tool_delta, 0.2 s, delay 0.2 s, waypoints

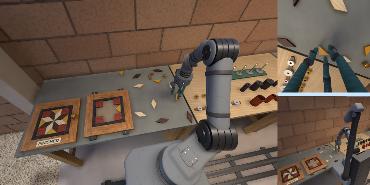R 270 713 541, -2 100 0, -97 -2 23, 44. Base. Head -10 52. Camera 770, 0 79 62, 100 0 0

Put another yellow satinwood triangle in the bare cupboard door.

R489480510501500495499 B500501500 E499500
